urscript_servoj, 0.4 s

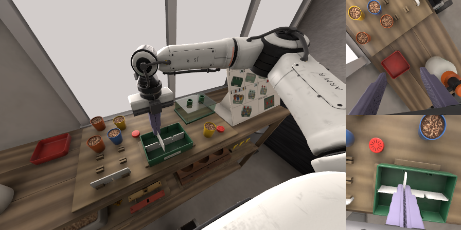R joints 107 27 -100 98 -75 86 67, 447 -91 899, 0 0 -100, 4 -100 0, 2. L joints 137 26 -131 52 -48 104 -98, 537 298 1118, 0 0 -100, -91 41 0, 70. Torso joints 268. Base. Camera 147 -33 1245, 69 -29 -66, -39 -92 0
servoj([1.8710, 0.4683, -1.7441, 1.7113, -1.3104, 1.5060, 1.1694]) # right
rq_move(252) # right
servoj([2.3844, 0.4463, -2.2861, 0.8992, -0.8440, 1.8158, -1.7186]) # left
rq_move(116) # left
set_torso([0.268])
set_base([0.000, 0.000, 0.0000])

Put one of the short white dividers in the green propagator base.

servoj([1.8532, 0.4648, -1.7545, 1.7153, -1.3297, 1.4886, 1.1715]) # right
rq_move(255) # right
